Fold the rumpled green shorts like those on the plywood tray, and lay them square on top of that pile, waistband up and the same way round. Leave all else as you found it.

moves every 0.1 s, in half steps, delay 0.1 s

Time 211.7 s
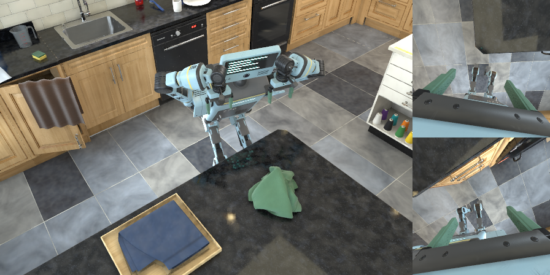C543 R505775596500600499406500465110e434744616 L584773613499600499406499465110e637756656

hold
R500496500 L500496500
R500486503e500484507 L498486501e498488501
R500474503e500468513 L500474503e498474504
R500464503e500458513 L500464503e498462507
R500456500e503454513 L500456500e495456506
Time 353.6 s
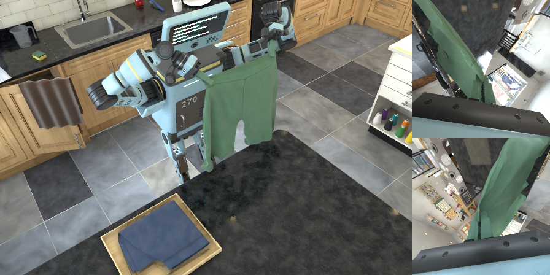C543 R497688532579558481460573555003e389693524 L561688578493558419540427444003e594714666

hold
hold
hold
hold
hold
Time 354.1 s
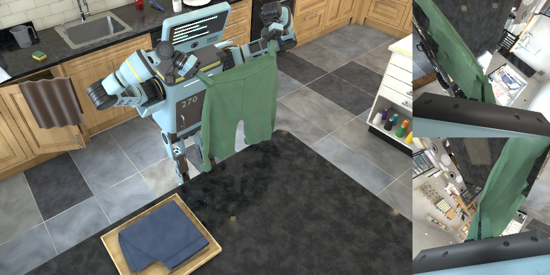C543 R497688532579558481460573555003e389693524 L561688578493558419540427444003e594714666

hold
hold
hold
hold
hold
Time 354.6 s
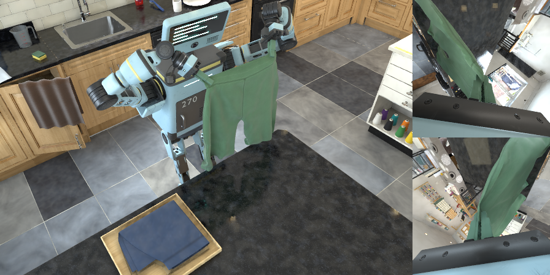C543 R497688532579558481460573555003e389693524 L561688578493558419540427444003e594714666

hold
hold
R487500510495500496500 L494500515495498496500
R479498521491500495500 L485500527492498493500
R472498532494502495500 L478498537494498495500e497498535
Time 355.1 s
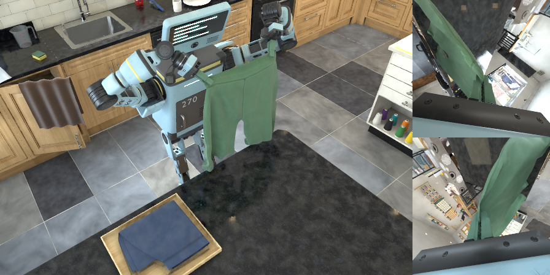C543 R496688533580557480461575554003e387694525 L560688580494557418539425446003e594714668

R468498534e487510500 L476498541498498497500e496498534
R472500532 L478502540
L490502520
R534502449 L539502452
R582500381500500500500 L588500384
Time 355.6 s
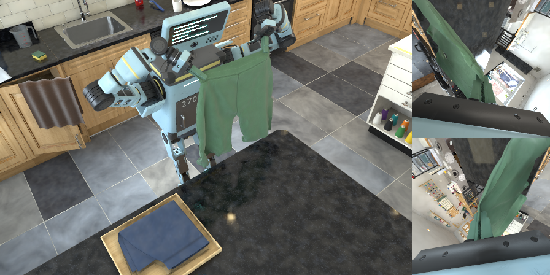C543 R491688540581555478462576552003e385695525 L555688587495555416538424448003e594714673

R607504347e576512467 L610504352
R602504351e577508476 L607504357e496498417
R593500365e585506480 L598500371e488492419
R582494381e589506487 L588492384e481488416
R562500410 L568500412e482492433
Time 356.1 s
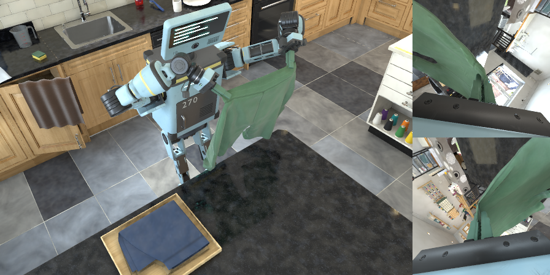C543 R518688503580556479461576553003e411697517 L582688549495556417538424447003e592713646

R541504438 L546504442
R527496459 L530496464
R522498466 L525498470
R522500466 L527498469
R523500462 L529500465
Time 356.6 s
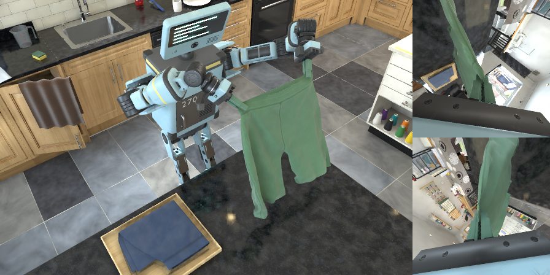C543 R527688489580555478462576552003e420698517 L592688536495556417538424447003e589711637

R525502460 L529500465
R523498462 L529498465
R523496464 L527496466
R523498464 L527496466
R523500462 L527498466
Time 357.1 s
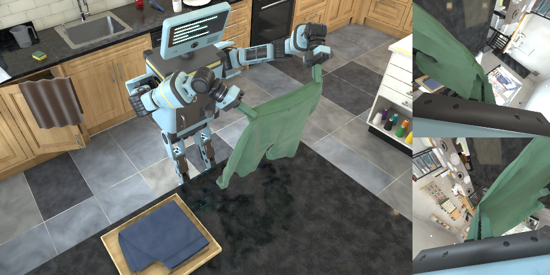C543 R535688479580555478462576552003e434699519 L600688525495556417538424447003e581707625

R523500462 L529498465
R523502464 L527500466
R511526479500500500500 L517524482500498500500
R499554496503500500500 L504554499501498502500
R494570502504500502500 L500574507502500503500
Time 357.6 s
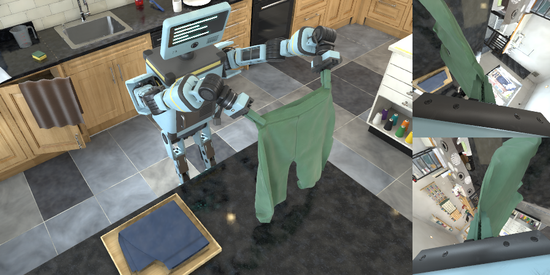C543 R540692471580555479462576553003e441702519 L605692518496556417538424447003e577707619

R494570505505498504500 L497574510504502505500
R489586511508498504500 L493588513505502506500
R480614520508500504500 L484616522508500507500
R475634527509500505500e430550465 L480636530509500508500
R475640530509498505500e436550473 L478642534509502508500
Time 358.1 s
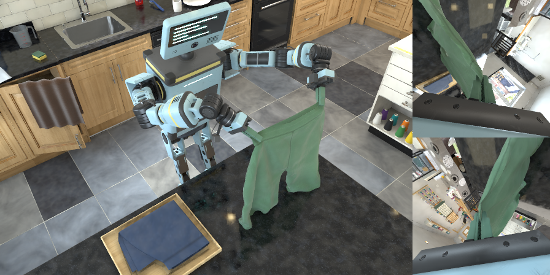C543 R538717474579559482459571557003e427714510 L603717521492559420541429443003e591726631

R474642532512498506500e446552479 L477642536509502508500
R464672545513498507500e440564478 L467672548510502510500
R450718563516498511500e431578480 L453718567515502513500
R437736582517498509500e431582485 L439736585517502515500
R424702601516498508500 L427704605514500512500
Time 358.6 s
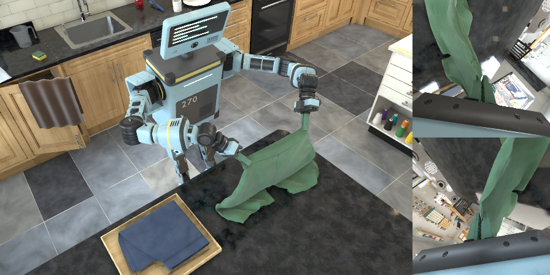C543 R529765486574566491454561564003e411731505 L594765533485566426546439436003e597750651

R412666616513498507500 L416668620513500510500
R409626621510500507500 L411626624509502508500e494522610
R412594618509500505500 L413592620508502507500
R419566608 L421566611506500505500
R429550595505500504500e448534515 L430550597506500505500
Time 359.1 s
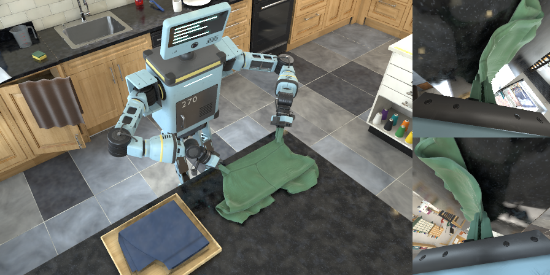C543 R508801516571570497450553568003e394745507 L573800562480570431549447431003e596757679

R448530570e464520512 L449530572
R466514544e476512508 L468516547
R481508522503500500500e485504504 L484510525
Re494502502
R497498502 L498500504
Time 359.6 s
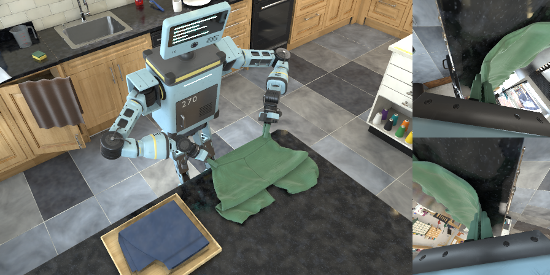C543 R499807529571571498450552569003e389749509 L564807575479571432550448430003e594756687

hold
hold
hold
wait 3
R499486498 L503486500
R502470493 L506468495
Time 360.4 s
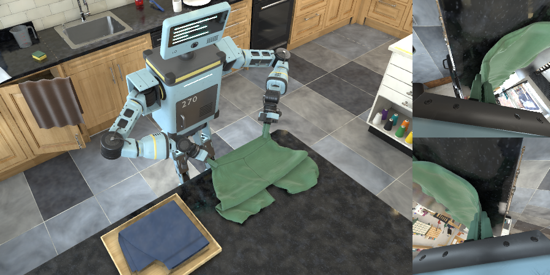C543 R499806529571571499450551569003e389749509 L563806575479571433550448430003e594756687

R505450491 L508450491
R506438488501500502500 L510440490503498500500
R507428487 L511430489
R507424487 L510426490
R505422491e498454501 L508424491
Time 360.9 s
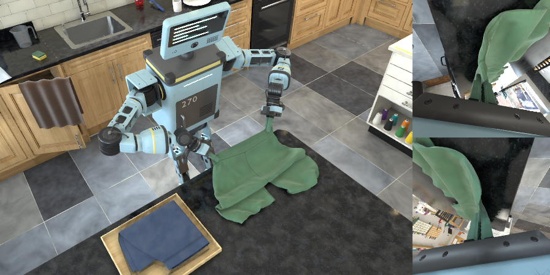C543 R502789525570571499450551570003e389740509 L566789572479571433550449430003e595752684

R504422492 L508424494502500499500
R502422493500500503500 L506424498
R501422494 L504424499
R500422497 L504424499503498500500e506472485
R499424498 L503424500
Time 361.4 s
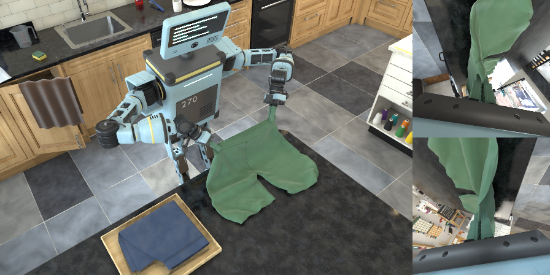C543 R503769523570572499449551569003e390730509 L568768570479571433550449430003e597746680

R496422498 L501424502
R497422500e499462508 L501424502
R497424500 L501426502
R497424500 L501426504503498498500
R494424502501502502500 L499426506
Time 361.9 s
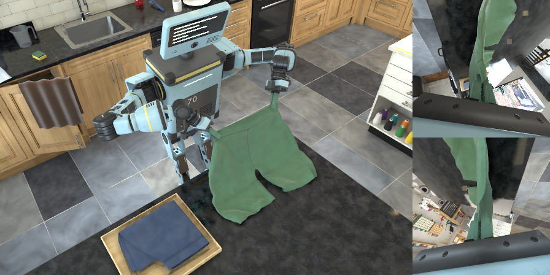C543 R503748523570572499449551569003e390721511 L568748569480572433550449430003e598740675

R492420506 L499422508
R490416510 L495418514503500500500
R488414514501500502500 L492416516
R483414518e503458513 L489416521e498460484
R480416520501500502500 L486418524503498500500e497458490
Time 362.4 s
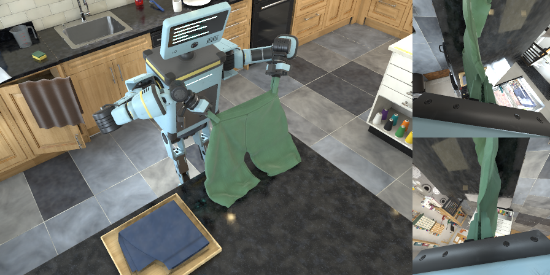C543 R501726526569572499449550570003e392712513 L566726572479572434550450430003e598732668

R478420524 L484422528
R476424528501500502500 L483424531503498500500
R475434530 L482434532
R473440531 L478442534
R472450532502502503500 L477452538504500502500
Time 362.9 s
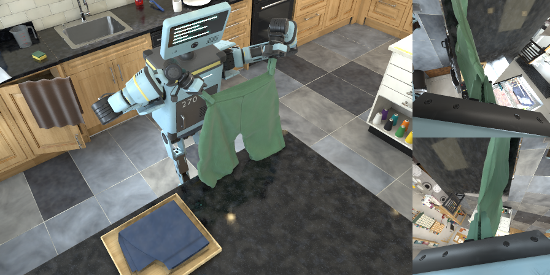C543 R496708533569573500449549570003e393704516 L560707579479573434551451429003e596722665

R468458537 L475460542
R463466547505500504500 L469468549507498502500
R456470554505500504500e481478517 L463474557508498504500
R453476557505500504500e479480519 L459478562507498502500
R454480558504500505500e479482519 L460482563507498502500e495486516
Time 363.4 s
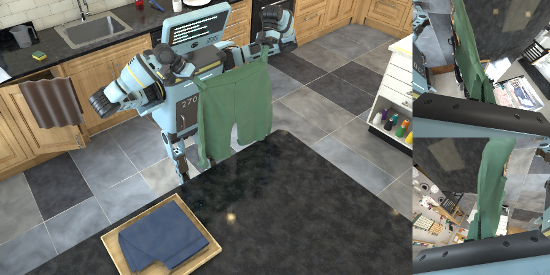C543 R487698546567574502448545572003e390699520 L551698592477574437552455428003e595716668

R461490548504500505500 L468490553e496488521
R471496535504502505500 L478498540506500501500
R482496519 L488498524
R489498506 L496500511
hold
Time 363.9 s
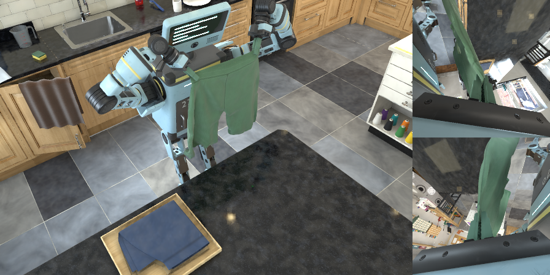C543 R481697554565576504447542573003e388696523 L545697600476575439553457426003e594714670

R496502498500500500500
hold
hold
R494500499
hold
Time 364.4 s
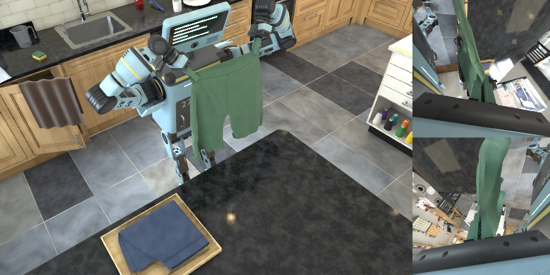C543 R481697554565576504447542573003e388697522 L545697600476575439553457426003e594714670

hold
hold
hold
hold
hold
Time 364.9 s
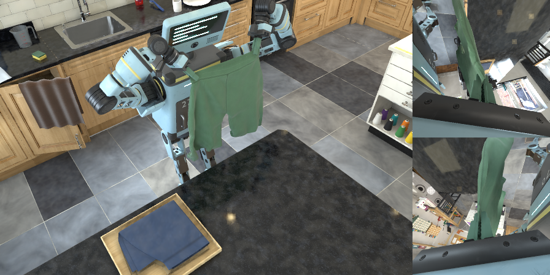C543 R481697554565576504447542573003e388697522 L545697600476575439553457426003e594714670

R496516498501500502500 L502518503504498502500
R496534498504500502500 L501536504507498502500
R496552498506502505500 L501554504507498502500
R494562499506502505500 L502566503508500504500
R494570499508500507500e483528491 L502572503509500505500
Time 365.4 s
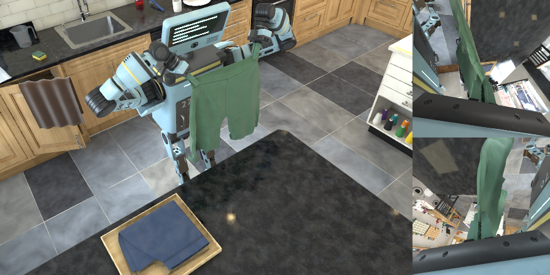C543 R481707554564577506446538575003e386701520 L545706600473577441554461425003e595720674

R496570498508500507500e484524492 L502572503511498504500
R498564497508500507500 L502566503511498504500
R498558497508500507500 L504558502511500504500
R503550490510502507500 L508552497511500504500
R508544481510502507500 L514544489510498507500
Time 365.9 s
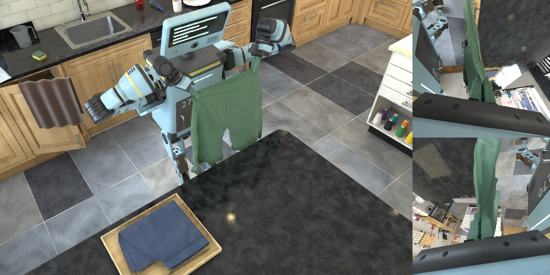C543 R481722553560579512444531577003e384706518 L546721600470579447555469423003e596726678

R517538469508500507500 L523538474510498507500
R525532458508500507500 L533534462511500504500e505510481
R534530446509500508500 L541532451511500504500e505506471
R539528439509500508500 L544528446511498504500
R541528438508502507500 L546528442511498504500
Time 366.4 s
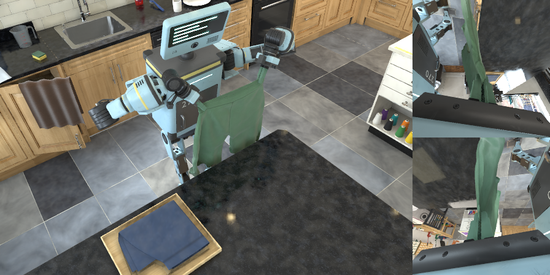C543 R490731541554582519442520579003e390712513 L554731588465582454557480420003e598730672

R541528438509502505500e531508488 L546528442509498505500
R537530443508500504500e531512488 L542532447509500505500
R534532449506500505500e531514488 L539534452508500504500
R530538454 L535540458507498502500
R529540455502502503500 L533542462
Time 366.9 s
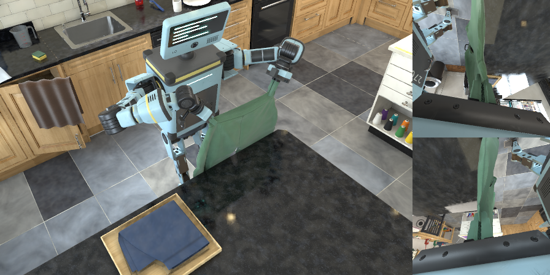C543 R500739527550583525441512580003e399716510 L565739573461583460558488419003e598733661

R525546458 L532546463503500500500
R527548459504500502500 L532548463504500502500
R527548459 L530550464
R525550460 L530552464504498499500
R523552462501500502500 L529552465
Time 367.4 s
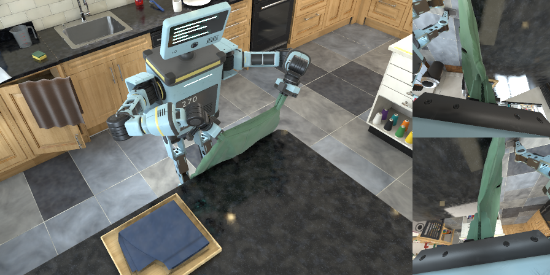C543 R508752516549583526441509580003e406722507 L573752562459583461558491419003e598739654

R523552462502500503500 L527554466503500500500
R523554462e526518495 L527554466504500502500
R523554462501502502500 L529554465
R525552463503502500500 L529554465503498500500
R523552464 L527554466
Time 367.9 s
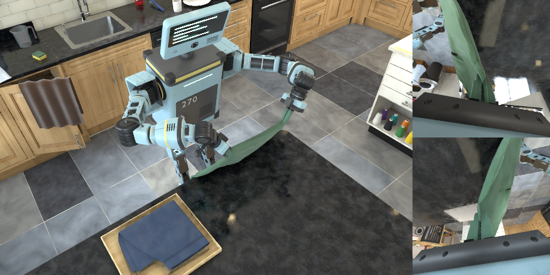C543 R515766506548583528441507581003e414728506 L580766552458583463558493419003e597744647

R523552464501500502500 L527554466503500500500
R523552462 L527552466
R525554463 L527554466
R523554464 L527554466
R520550467 L525552470
